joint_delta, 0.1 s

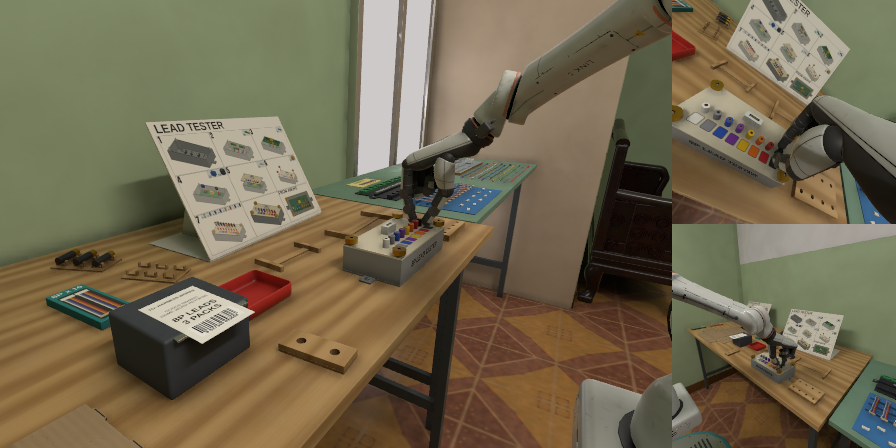R joints 44 -1 115 29 48 -80, 516 -280 78, 7 1 -100, 100 -4 7, 1, tips 23 52 176, 22 83 179, 9 64 89, -14 61 79, -31 59 72. Torso joints 319. Base. Camera 255 513 317, 49 -82 -31, -85 -52 2

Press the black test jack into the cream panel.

R501499499497503502502t500498499i500502499m500500500r500501500l501500500
